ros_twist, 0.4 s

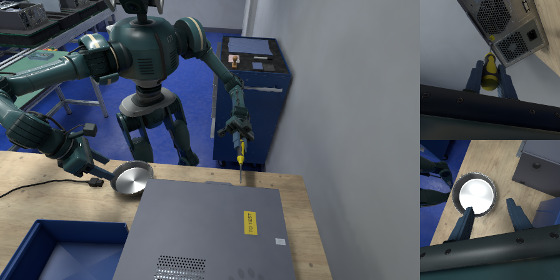R 436 -376 1082, 9 50 -86, 98 -18 0, 57. L 603 11 1051, 70 -71 3, 54 51 -67, 24. Camera 927 -429 1576, -54 50 -68, 65 76 4

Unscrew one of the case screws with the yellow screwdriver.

right_twist: {linear: {x: 0.000, y: 0.000, z: 0.000}, angular: {x: 0.00, y: 0.00, z: 0.00}}
right_gripper: {position: 0.057}
left_twist: {linear: {x: -0.002, y: 0.001, z: 0.001}, angular: {x: 1.55, y: -1.54, z: 0.03}}
left_gripper: {position: 0.000}
